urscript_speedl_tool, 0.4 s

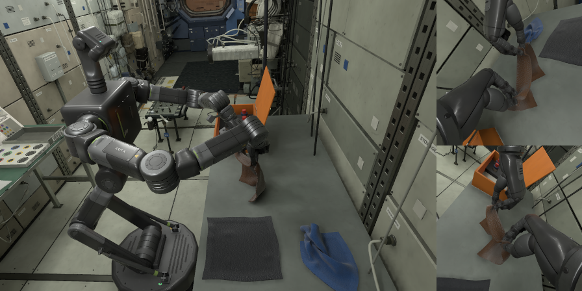R 93 595 788, 0 100 0, 27 0 96, 0, tips 13 35 125, 23 50 125, 8 51 127, -10 43 56, -22 42 51. L 55 617 907, 0 100 1, -87 0 50, 2, tips 17 -32 126, 26 -48 125, 7 -50 126, -10 -43 56, -22 -42 51. Base. Camera 797, -4 55 84, 100 7 0

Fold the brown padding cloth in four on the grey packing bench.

speedl(in_tool([-0.023, 0.058, -0.069, 0.00, 0.01, 0.14]), a=5) # right
rq_move(255) # right
set_thumb([0.000, 0.000, 0.000]) # right
set_index([0.000, 0.000, 0.000]) # right
set_middle([0.000, 0.000, 0.000]) # right
set_ring([0.000, 0.000, 0.000]) # right
set_little([0.000, 0.000, 0.000]) # right
speedl(in_tool([-0.087, -0.030, -0.086, 0.01, 0.02, 0.31]), a=5) # left
rq_move(255) # left
set_thumb([0.000, 0.000, 0.000]) # left
set_index([0.000, 0.000, 0.000]) # left
set_middle([0.000, 0.000, 0.000]) # left
set_ring([0.000, 0.000, 0.000]) # left
set_little([0.000, 0.000, 0.000]) # left
set_base([0.000, 0.000, 0.000])
